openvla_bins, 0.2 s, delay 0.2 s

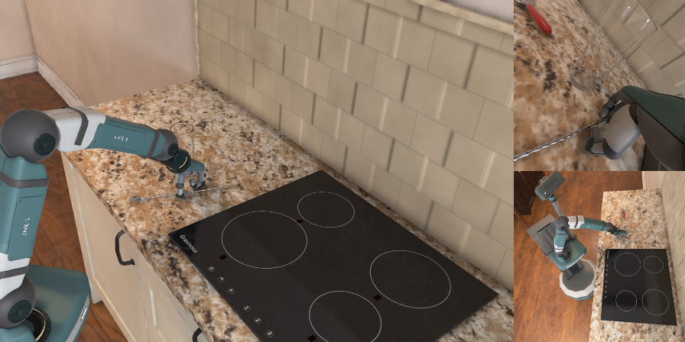R -182 62 1465, -6 85 53, 60 -39 70, 13, tips 16 27 106, 17 66 107, 6 43 72. Camera 879, 3 -82 -57

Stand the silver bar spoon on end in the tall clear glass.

128 127 127 128 128 128 59 128 128 128 128 128 128 128 128 128
